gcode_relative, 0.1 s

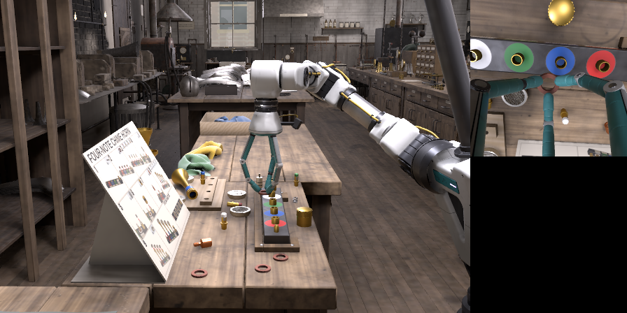R 559 -161 97, 1 0 -100, 52 86 1, 20, tips 0 -16 198, 14 9 198, -14 8 198. Base. Camera 728 1133 471, -7 -97 -22, -100 7 -1

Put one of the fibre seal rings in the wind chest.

G91 G1 X-6.7 Y-21.9 Z0.3 A0.1 B0.0 C-3.9 S5.0
